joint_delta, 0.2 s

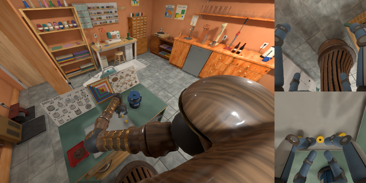R joints -53 59 107 91 -58 -76 -3, 636 -223 878, -1 0 -100, 73 -69 0, 38, tips 0 -29 179, 29 0 179, 0 29 179, -29 0 179. L joints 2 -48 51 122 35 -87 150, 50 564 866, 0 0 -100, 97 23 0, 195, tips 0 110 179, 110 0 179, 0 -110 179, -110 0 179. Torso joints 546. Base. Head -36 46. Camera 98 -45 1792, 56 -41 -72, -59 -81 0

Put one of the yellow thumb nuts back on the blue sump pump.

R504491503483506510507501t500500500i500500500m500500500r500500500
